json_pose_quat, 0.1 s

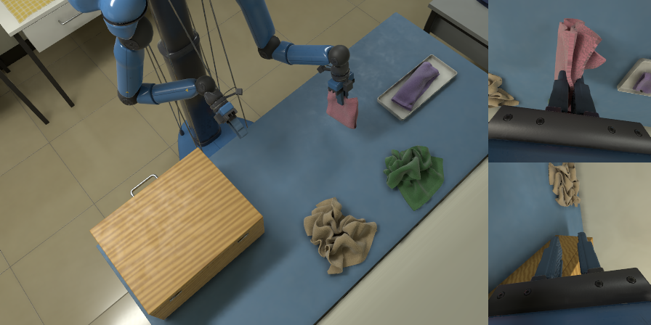R 411 -83 1077, 89 1 -45, 45 1 89, 27. L 527 336 1011, 27 -1 -96, -1 100 -1, 12. Base. Camera 1066 -493 2425, -37 23 -90, 63 77 -7
{"right": {"position": [0.411, -0.083, 1.077], "rotation": [0.367, 0.599, 0.607, 0.372], "gripper": 0.027}, "left": {"position": [0.527, 0.336, 1.011], "rotation": [0.138, -0.005, 0.990, -0.004], "gripper": 0.012}, "base": [0.000, 0.000, 0.000]}

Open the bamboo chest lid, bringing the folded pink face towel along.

{"left": {"position": [0.528, 0.338, 1.012], "rotation": [0.139, -0.005, 0.990, 0.000], "gripper": 0.006}}
